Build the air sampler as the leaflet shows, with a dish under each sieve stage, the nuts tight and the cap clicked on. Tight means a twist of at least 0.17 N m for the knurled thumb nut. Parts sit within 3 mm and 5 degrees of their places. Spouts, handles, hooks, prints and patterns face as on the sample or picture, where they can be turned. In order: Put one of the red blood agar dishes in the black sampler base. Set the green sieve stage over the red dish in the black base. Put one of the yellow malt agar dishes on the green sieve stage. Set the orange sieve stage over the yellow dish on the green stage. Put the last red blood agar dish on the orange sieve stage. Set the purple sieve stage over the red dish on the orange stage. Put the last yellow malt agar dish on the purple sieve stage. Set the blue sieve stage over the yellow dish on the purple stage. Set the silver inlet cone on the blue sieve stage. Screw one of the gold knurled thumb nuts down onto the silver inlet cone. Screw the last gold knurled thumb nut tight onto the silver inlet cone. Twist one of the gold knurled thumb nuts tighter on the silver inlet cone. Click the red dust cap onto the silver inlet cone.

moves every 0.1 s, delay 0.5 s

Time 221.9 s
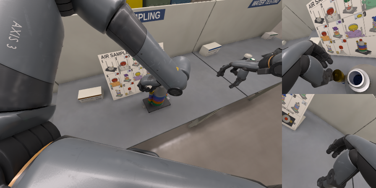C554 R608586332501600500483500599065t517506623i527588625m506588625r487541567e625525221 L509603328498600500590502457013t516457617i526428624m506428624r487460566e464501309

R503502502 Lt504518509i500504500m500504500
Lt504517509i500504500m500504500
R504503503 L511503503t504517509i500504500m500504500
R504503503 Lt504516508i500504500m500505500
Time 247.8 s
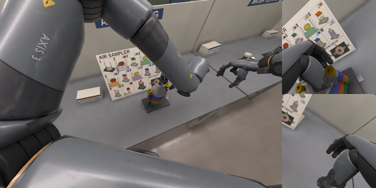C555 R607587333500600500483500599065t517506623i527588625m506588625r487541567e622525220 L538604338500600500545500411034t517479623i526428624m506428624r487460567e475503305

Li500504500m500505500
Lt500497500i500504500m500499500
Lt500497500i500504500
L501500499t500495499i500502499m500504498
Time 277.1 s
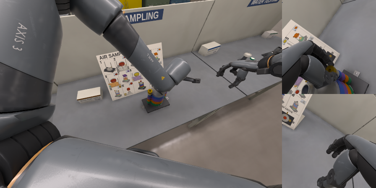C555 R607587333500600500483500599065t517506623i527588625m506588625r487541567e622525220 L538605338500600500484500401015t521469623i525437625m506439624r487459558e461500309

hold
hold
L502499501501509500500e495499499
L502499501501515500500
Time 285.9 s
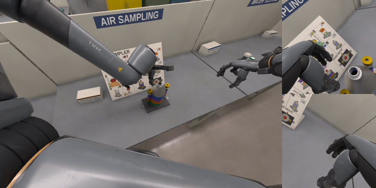C555 R607587332500600500483500599065t517506623i527588625m506588625r487541567e622525220 L513590342515599505489506401052t517488623i527419624m506419625r487460565e429493301

L485496527504516491500
R499500501 L473499516506516495500
L462501502508515499500
R499499499 L454502490510515502500
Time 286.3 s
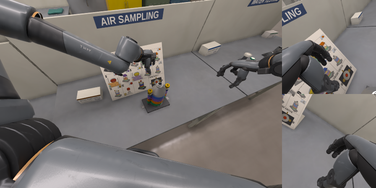C555 R607587332500600500483500599065t517506623i527588625m506588625r487541567e622525220 L513587359534594505472515405052t517487623i527419624m506419625r487460566e413507304

L451504483511515504500
L450505482511514504500
L450506482511513504500
L450506483512513503500
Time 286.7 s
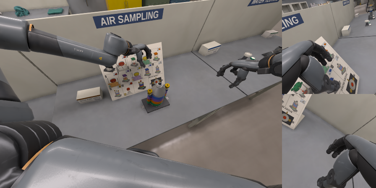C555 R607587332500600500483500599065t517506623i527588625m506588625r487541567e622525220 L505586369544590502453525415052t517487623i527419624m506419625r487460566e403516302

L450506482512513502500
R500500499 L449506482511513501500
L449506482511513500500
L448506483511513499500
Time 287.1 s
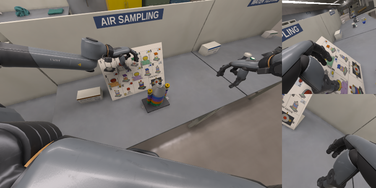C555 R607587333500600500483500599065t517506623i527588625m506588625r487541567e622525220 L483587363540591508435535433052t517487623i527419624m506419625r487460566e389521288

L448506484511512498500e496501474
L448506484511512498500
L448507483511512497500
L448506483510511496500
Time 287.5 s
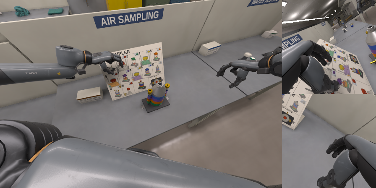C555 R607587332500600500483500599065t517506623i527588625m506588625r487541567e622525220 L461589355541590517423544454052t517487623i527419624m506419625r487460566e379527270

L447506484510511495500
L448506486509511495500
R500500501 L450510491508510496500
L456514501507507499500
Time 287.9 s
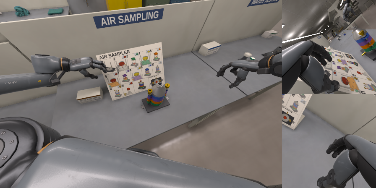C555 R607587332500600500483500599065t517506623i527588625m506588625r487541567e622525220 L438592348547585525418553477052t517487623i527419624m506419625r487460566e377528257

L478519520503500506500
L502523536499494512500
L515523543497491515500
L519521544496489515500
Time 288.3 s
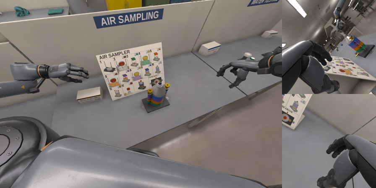C555 R607587332500600500483500599065t517506623i527588625m506588625r487541567e622525220 L416594341558577529420560499052t517487623i527419624m506419625r487460566e377528256

R501500499 L520520544495488514500
L520521544494488514500
R499500500 L519521544493488514500
R499500501 L519521544493488514500
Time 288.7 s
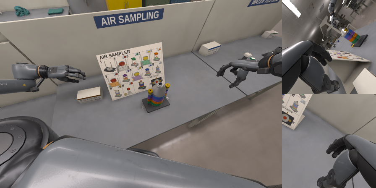C555 R607587333500600500483500599065t517506623i527588625m506588625r487541567e623525220 L409603351549581532414552500052t517487623i527419624m506419625r487460566e378529266

L520521545493487513500
L521520545492487512500
L521520543492489511500e527511542
L521519540494490509500e528515539
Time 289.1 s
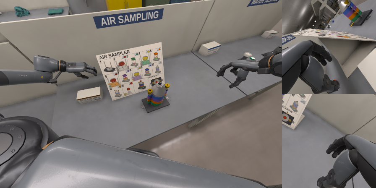C555 R607587332500600500483500599065t517506623i527588625m506588625r487541567e622525220 L415613369525592531407532482052t517487623i527419624m506419625r487460566e380530277

L520516533496493506500
L519512527498495504500
L516509519499497502500
L512506512
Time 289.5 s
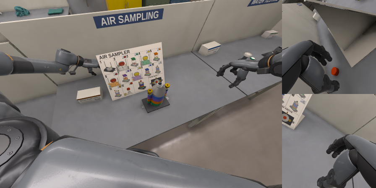C555 R607587333500600500483500599065t517506623i527588625m506588625r487541567e622525220 L422623386502598522407510464052t517487623i527419624m506419625r487460566e388533293

L506503506
hold
hold
hold
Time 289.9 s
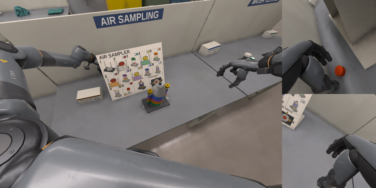C555 R607587333500600500483500599065t517506623i527588625m506588625r487541567e622525220 L429630399492599515411500455052t517487623i527419624m506419625r487460566e400539306

L500507500
L501514500
L501520500
R500500500 L501521500
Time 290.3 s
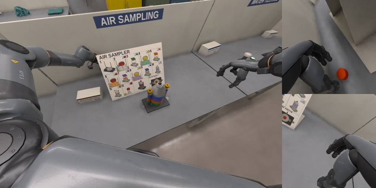C555 R607587333500600500483500599065t517506623i527588625m506588625r487541567e622525220 L431631401492599515411500455052t517487623i527419624m506419625r487460566e403541310

L500519500
L500513500
L500507499
hold
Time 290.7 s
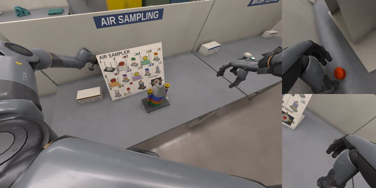C555 R607587333500600500483500599065t517506623i527588625m506588625r487541567e622525220 L432635401492598515411500455052t517487623i527419624m506419625r487460566e403543310

hold
hold
hold
L499500500t500497500i500503500m500503500
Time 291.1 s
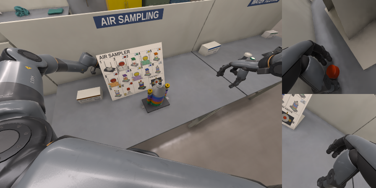C555 R607587333500600500483500599065t517506623i527588625m506588625r487541567e622525220 L432642401492599515411500455052t517487623i527419624m506419625r487460566e405549311

Lt500495500i500505500m500505500
Lm500505500
Lt500496500i500505500m500505500
Lt500496500i500504500m500505500
Li500504500m500505500
Lt500497500i500504500m500505500
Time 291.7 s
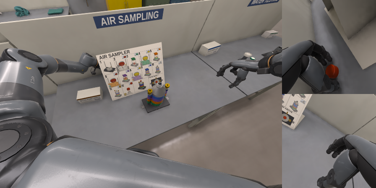C555 R607587333500600500483500599065t517506623i527588625m506588625r487541567e622525220 L431642401492598515411500455050t517486623i527420624m506420625r487460566e405549311

Lt500497500i500504500m500505500
Lt500497500i500504500m500505500
Lt500496500i500504500m500505500
Lt500496500i500504500m500505500
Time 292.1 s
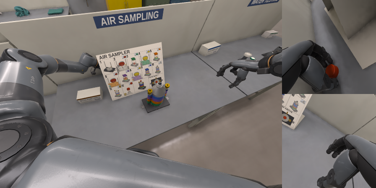C555 R607587333500600500483500599065t517506623i527588625m506588625r487541567e622525220 L431642401492598515411500455038t517481623i526426624m506427625r487460566e405549311

Lt500501500i500504500m500501500
Lt500494499i500502500m500503499
Lt502480495i499507498m500509496r500500498
Lt503467489i499513496m500515493r500500497
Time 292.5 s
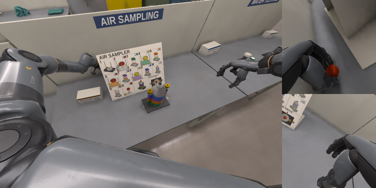C555 R607587333500600500483500599065t517506623i527588625m506588625r487541567e622525220 L431642401492598515411500455030t517478623i526431624m506433625r487460566e405549311

Lt504465487i499516494m500517492
L500498500t504466487i499518494m500518492r500500497
L500492500r500500497
L499484498
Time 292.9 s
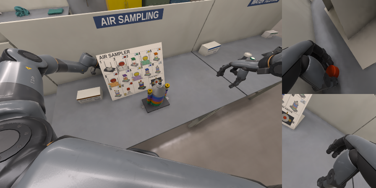C555 R607587333500600500483500599065t517506623i527588625m506588625r487541567e622525220 L431642401492598515411500455027t517478623i525433625m506435625r487460566e405549311

L497475493500501498500r500500497
L493467487501502495500
L488465476501505491500
L483466466501507487500r500499498
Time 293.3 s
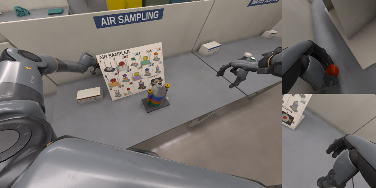C555 R607587333500600500483500599065t517506623i527588625m506588625r487541567e622525220 L431642401492599515411500455024t516475623i525433624m506435624r487460563e405549311

L479468461501508485500
L478470460501508484500
L478472459500508484500t505466487r500499498
R501500500 L479472459500509484500
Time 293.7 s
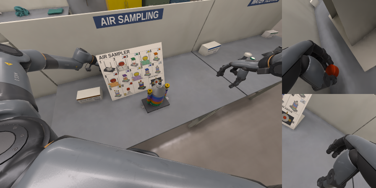C555 R607587332500600500483500599065t517506623i527588625m506588625r487541567e622525220 L429630397497599517410505457024t516475623i525433624m506435624r487460559e399542307

L480473459500510484500
L479473459499510483500
L478473459499510483500
L479473460499510484500
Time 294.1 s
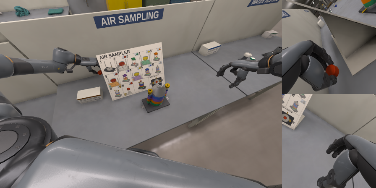C555 R607587333500600500483500599065t517506623i527588625m506588625r487541567e622525220 L422616381521596517409525467024t516475623i525433624m506435624r487459558e387536292

L484472460498510485500
L493472462498508486500
R500500500 L516478474498502491500
L539486489497496497500
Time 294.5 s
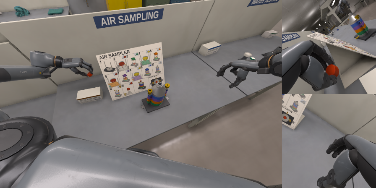C555 R607587332500600500483500599065t517506623i527588625m506588625r487541567e622525220 L413603363545588513414547479024t517475623i525433624m506435624r486458556e381533280

L552492500497492502500
L555495506498490505500
R501500500 L555497508498490505500
L554498508498489505500e499500492
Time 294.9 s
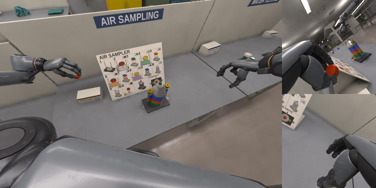C555 R607587332500600500483500599065t517506623i527588625m506588625r487541567e622525220 L409591346563577505424563488024t517475623i525433624m506436624r486458556e379531271

R499500500 L552497508498489505500
L553496508498489505500
L554498508498489505500
L555498508497489505500
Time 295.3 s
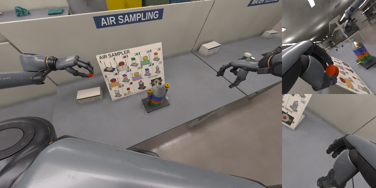C555 R607587333500600500483500599065t517506623i527588625m506588625r487541567e622525220 L431588347559580510423560476024t517475623i525433624m506436624r486458556e377526262

L555497508497489505500
L554497509497489505500
L554498509497489505500
L554497509497490505500
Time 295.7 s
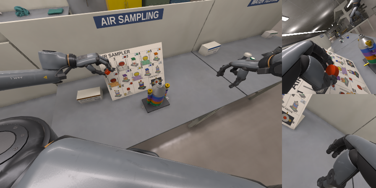C555 R607587333500600500483500599065t517506623i527588625m506588625r487541567e622525220 L454587350551585516424553462024t517475623i525433624m506436624r486458556e378526261

L555496508497490505500
L555496506497489506500e526499548
L555497497496490508500
L552497487495492512500
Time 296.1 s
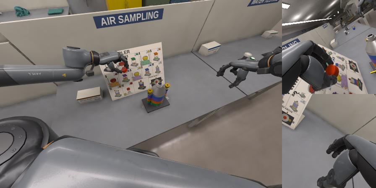C555 R607587333500600500483500599065t517506623i527588625m506588625r487541567e622525220 L477586353541589519427545448024t517475623i525433624m506436624r486458556e379527271

L543497476496494515500
L534497468497497517500
L527498466497499517500e543472519
L523500469497500516500e543473514
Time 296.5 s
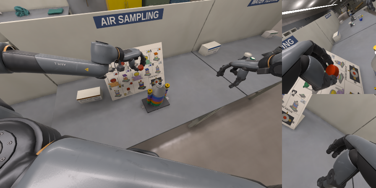C555 R607587332500600500483500599065t517506623i527588625m506588625r487541567e622525220 L501585356530593520432536436024t517475623i525433624m506436624r486458556e389526291

L519503474498500513500e538480511
L515506480498500510500
L509509488499500507500
L504511494
